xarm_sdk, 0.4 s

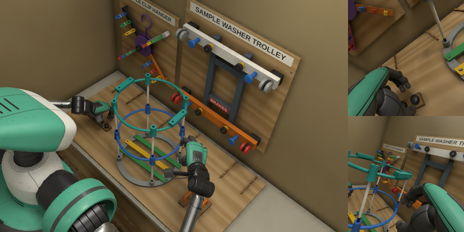R 447 -185 1138, 23 58 -79, 73 43 53, 36, tips 15 22 124, 24 72 125, 7 72 125, -10 40 66, -21 39 59. L 469 289 889, 7 0 -100, -99 -7 -7, 36, tips 15 -21 124, 24 -72 125, 6 -72 126, -10 -40 66, -22 -40 59. Base. Camera -187 -659 2204, 51 43 -75, 69 -73 6
right.set_servo_cartesian([446.7, -184.6, 1138.0, 146.1, -18.9, 132.7])
right.set_gripper_position(315)
right.move_thumb(15.2, 21.7, 124.1)
right.move_index(24.0, 72.2, 125.4)
right.move_middle(6.7, 72.3, 124.8)
right.move_ring(-9.9, 40.2, 65.7)
right.move_little(-21.0, 39.3, 59.2)
left.set_servo_cartesian([469.1, 289.5, 889.2, -175.8, -0.2, -86.0])
left.set_gripper_position(316)
left.move_thumb(15.4, -21.4, 123.9)
left.move_index(23.7, -72.1, 125.1)
left.move_middle(6.1, -72.1, 125.6)
left.move_ring(-9.9, -40.2, 65.9)
left.move_little(-21.7, -39.5, 59.1)
base.move(0.0, 0.0, 0.0)

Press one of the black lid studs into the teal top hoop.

right.set_servo_cartesian([446.1, -184.1, 1137.0, 145.9, -19.1, 132.8])
right.set_gripper_position(314)
right.move_thumb(15.3, 21.8, 124.1)
right.move_index(24.1, 72.4, 124.7)
right.move_ring(-10.0, 40.2, 65.8)
right.move_little(-21.4, 39.3, 58.5)
left.set_servo_cartesian([469.7, 288.9, 884.8, -175.7, -0.1, -85.8])
left.set_gripper_position(319)
left.move_thumb(15.4, -21.5, 123.9)
left.move_middle(6.3, -71.5, 125.8)
left.move_ring(-9.9, -40.2, 65.8)
left.move_little(-21.5, -39.5, 59.2)
base.move(0.1, -0.1, 0.0)
